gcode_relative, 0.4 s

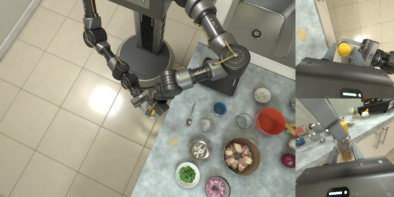R 561 317 36, 50 85 -14, 86 -51 0, 42. L 560 314 96, 30 -13 -95, -42 -91 -1, 50. Camera 740 381 1101, -22 -11 -97, -42 91 0

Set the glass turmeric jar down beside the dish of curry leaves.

T1 G91 G1 X0.0 Y0.0 Z0.0 A0.0 B0.0 C0.0 S34.8
T2 G91 G1 X-0.3 Y1.8 Z-0.2 A-5.3 B-11.5 C10.1 S50.2
